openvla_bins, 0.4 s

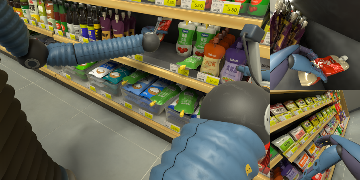R 291 -33 396, 33 -33 89, 94 18 -29, 116, tips 15 -27 139, 23 111 142, 6 111 142, -11 111 137. L 130 -323 1065, 64 -30 71, 76 36 -54, 45, tips 14 2 144, 23 -58 142, 6 -60 142, -10 -64 138. Camera 866, -2 -81 -58

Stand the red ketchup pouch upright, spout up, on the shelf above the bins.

128 128 128 128 128 128 255 128 128 128 128 128 128 128 128 128 128 128 128 137 129 143 128 128 128 67 128 128 128 128 128 128 128 128 128 128 128 128
